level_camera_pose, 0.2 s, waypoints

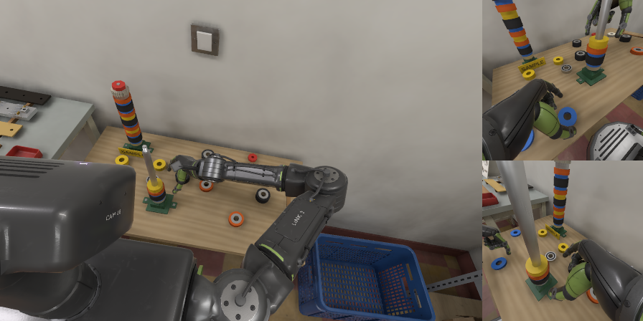R -140 733 456, -47 87 -17, -35 0 94, 50, tips 14 2 124, 15 92 125, 6 43 72, -10 40 62, -21 40 57. L -369 819 379, 46 87 -19, -37 0 -93, 47, tips 15 -4 124, 15 -89 126, 6 -43 74, -10 -40 66, -21 -39 59. Base. Camera 868, 10 79 60, 99 -13 0
R465683364453587483465500594050t500500500i500500500m500500500r500500500l500500500 L408705345546587481463500407047t500500500i500500500m500500500r500500500l500500500 B500500500

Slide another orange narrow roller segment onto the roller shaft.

R475687370452587488476500597049m500500502r500500502l500500502 Lt500501500i500499500l500500499
